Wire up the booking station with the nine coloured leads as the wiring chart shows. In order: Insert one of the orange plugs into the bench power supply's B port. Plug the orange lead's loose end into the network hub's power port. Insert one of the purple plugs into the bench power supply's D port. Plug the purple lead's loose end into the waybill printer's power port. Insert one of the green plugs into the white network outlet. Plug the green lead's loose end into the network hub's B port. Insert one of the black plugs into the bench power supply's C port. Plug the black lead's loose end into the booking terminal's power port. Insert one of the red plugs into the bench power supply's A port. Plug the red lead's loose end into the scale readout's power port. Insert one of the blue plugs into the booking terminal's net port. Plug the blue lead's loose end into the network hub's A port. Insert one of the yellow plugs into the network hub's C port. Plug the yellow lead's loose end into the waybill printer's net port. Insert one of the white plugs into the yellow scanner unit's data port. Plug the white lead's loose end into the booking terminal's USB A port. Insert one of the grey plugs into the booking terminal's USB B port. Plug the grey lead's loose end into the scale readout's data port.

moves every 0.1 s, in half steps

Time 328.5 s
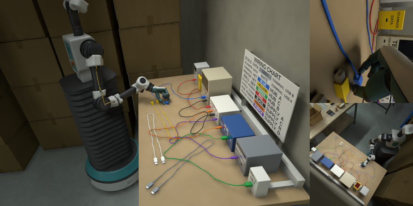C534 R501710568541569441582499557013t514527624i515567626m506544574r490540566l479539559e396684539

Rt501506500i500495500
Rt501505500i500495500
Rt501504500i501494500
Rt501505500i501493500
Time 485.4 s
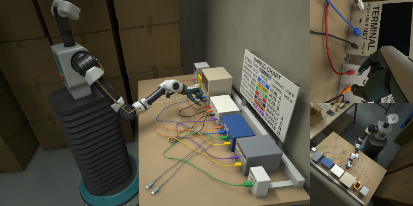C534 R554692527560570462555498584015t515526625i515568626m506543574r490540566l479539560e443677497

R496500383497542500500
R495502384497542500500
R492500384499542498500
R489500383500542500500
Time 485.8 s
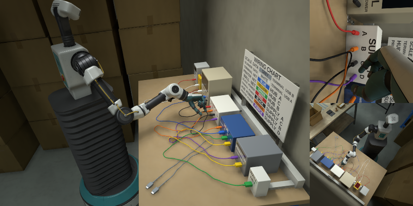C534 R553693502546570446577499564015t515526625i515568626m506543574r490540566l479539560e441673483

R485502382500542500500
R482502384498540501500
R478500385497540500500
R475500385497540500500
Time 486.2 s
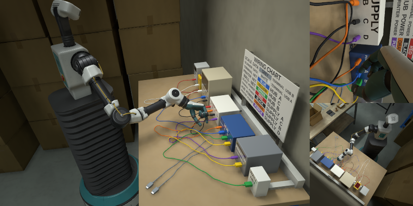C534 R548694478529570435592499540015t515526625i515568626m506543574r490540566l479539560e440665469

R472500384500540500500
R469500387500540500500
R466500386498540501500
R465502388498540501500
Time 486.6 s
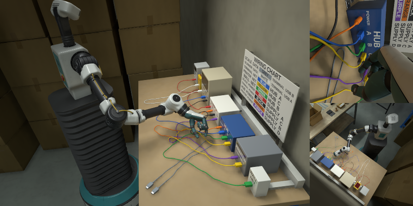C534 R541695454510570429599499513015t515526625i515568626m506543574r490540566l479539560e439653456

R465500388498538501500
R463500386500538500500
R463498386500538500500
R462500385500540500500
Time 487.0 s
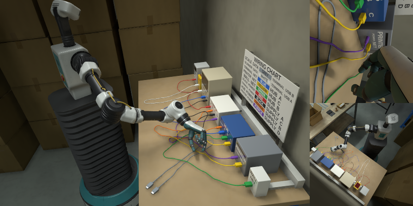C534 R534696430491570429599499486015t516526625i515568626m506543574r490540566l479539560e439638447

R463498386498540501500
R463498386498540501500
R463498386500538500500
R464498393500536500500
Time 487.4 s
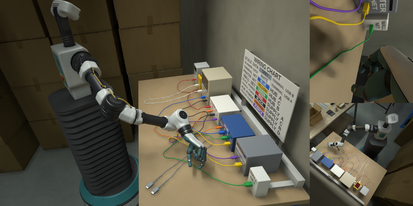C534 R526697407472570434592500460015t516526625i515568626m506543574r490540566l479539560e441633445

R468496405500532500500
R473498427498524501500
R479498451498516501500
R486498476498508501500
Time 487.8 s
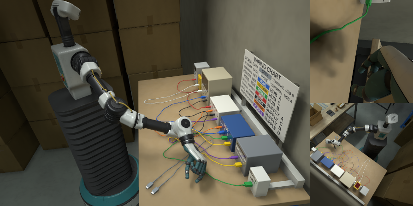C534 R521697393461570440584500446015t516526625i515568626m506543574r490540566l479539560e442639449

hold
hold
hold
hold
hold
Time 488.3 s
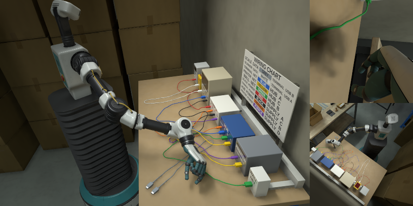C534 R521697392460569440584500445015t516526625i515568626m506543574r490540566l479539560e442640450

R494492505
R495492507
hold
hold
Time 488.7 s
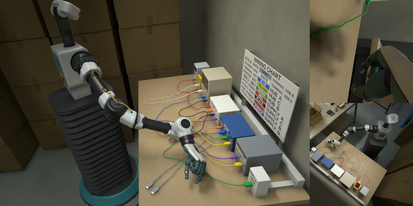C534 R521697393461569440584500445015t516526625i515568626m506543574r490540566l479539560e442640449

hold
hold
B503507494
B508520482
B515534468
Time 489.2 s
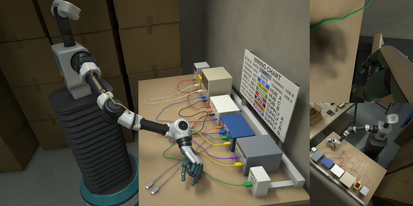C534 R515698392458570442582501442015t516526625i515568626m506543574r490540566l479539560e439639451

B520545459
B523551454
R491490505 B524552452
R493496501 B522547456
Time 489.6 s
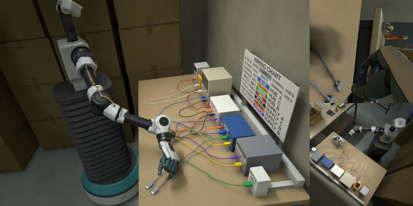C534 R489696399451569447574500432015t515526625i515568626m506543574r490540566l479539560e423639464

R496504495 B518538464
R502504496 B511525477
hold
hold
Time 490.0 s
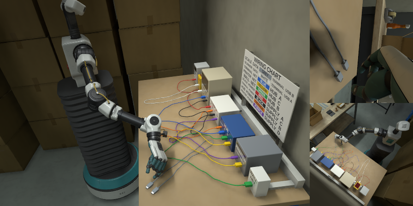C534 R479696402448569450570500428015t516526625i515568626m506543574r490540566l479539560e415640474

hold
hold
R497488510
hold
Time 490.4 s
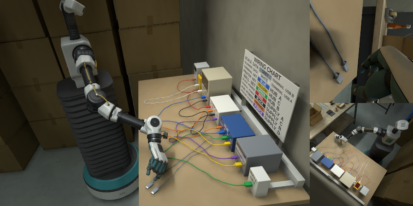C534 R479697401448569450570500428015t516526625i515568626m506543574r490540566l479539560e414639473

hold
hold
hold
hold
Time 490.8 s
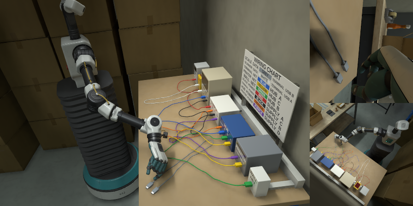C534 R479697401448569450570500428015t516526625i515568626m506543574r490540566l479539560e415640474

R495500504
R487520503
R478544502
R480554501
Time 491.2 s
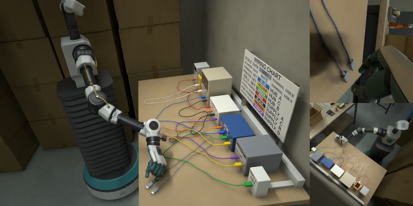C534 R477703401448569450570500428015t516526625i515568626m506543574r490540566l479539560e414643475

R486548501
R492530503
R497516505499500498500
hold
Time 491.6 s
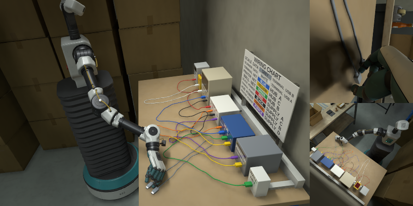C534 R476710401448569450569500428015t514525625i515568626m506543574r490540566l479539560e416650480

R497500505t500500499
hold
Rt501500499
Ri500499500
Rt501504500i500494500
hold
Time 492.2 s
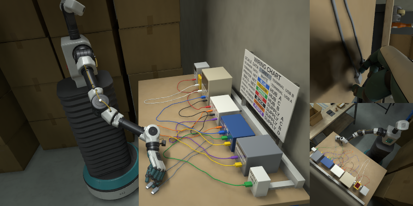C534 R476710401449569450570499428013t514527624i515567626m506543574r490540566l479539560e416651480

Ri501493500
Rt501504500i501492499
Ri501492499
Rt500504500i501492499
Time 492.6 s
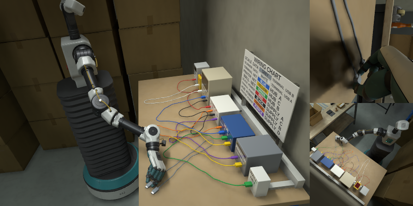C534 R476710401449569449570499428007t515530624i515562626m506543574r490540566l479539560e416651480

Rt500504500i501493499
Rt500501500i501492499
Rt501509498i502487496m500500499r500500499l500500499
Rt502520493i504477491m500500497r500500497l500500497
Rt504529488i506470485
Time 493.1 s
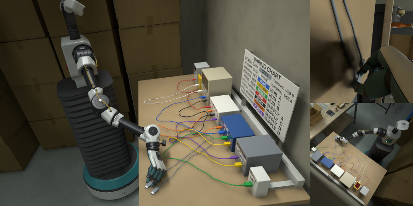C534 R476710401449569449570499428004t515532624i516559626m506544573r490540564l479539558e416651480

Rm500500497r500500497l501500497
Rt504529488i506469485m500500497r500500497l501501498
Rm500500497r500500497l501501498
Rm500500497r500500497l500500498
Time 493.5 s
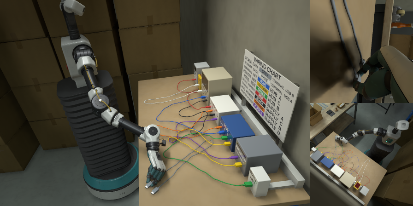C534 R476710401449569449570499428003t515533624i516558626m506544569r491540561l479540555e416651480

hold
Rm500500497r500501497l500500498
R494496502
R493484501
R490468500m500500497r499501499l500501498
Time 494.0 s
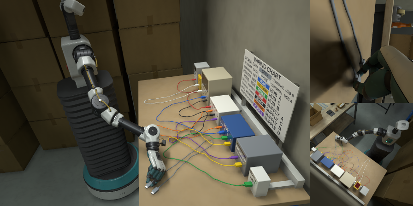C534 R476709401449570450570500428003t515533624i516558626m506544566r491541558l479540553e415650479

R490440500495502504500t503526489i505473487r499501499
R491420502486502508500t503522492i504477490m500500497
R495400509472502517500t504525490i505474488m500501498r500501499l500501499
R495388517460504524500t504528488i506471486
